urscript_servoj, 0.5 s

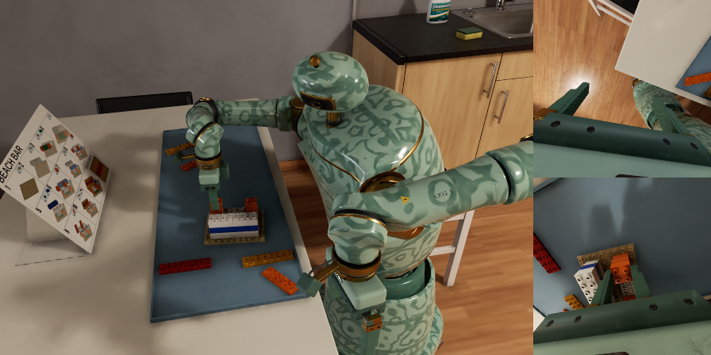R joints 109 33 -73 120 -133 133 53, 479 -113 80, -1 0 -100, -27 -96 0, 30. L joints 53 141 -23 126 163 -94 35, 352 433 194, 0 0 -100, 0 -100 0, 110. Torso joints 98. Base. Camera 590 838 792, -22 -80 -56, -95 29 -5
servoj([1.9012, 0.5777, -1.2657, 2.0863, -2.3270, 2.3146, 0.9331]) # right
rq_move(184) # right
servoj([0.9169, 2.4631, -0.4048, 2.1943, 2.8438, -1.6393, 0.6114]) # left
rq_move(0) # left
set_torso([0.098])
set_base([0.000, 0.000, 0.0000])

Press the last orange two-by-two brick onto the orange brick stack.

servoj([1.8969, 0.5752, -1.2673, 2.0890, -2.3293, 2.3118, 0.9393]) # right
rq_move(207) # right
set_base([0.000, 0.000, -0.0002])
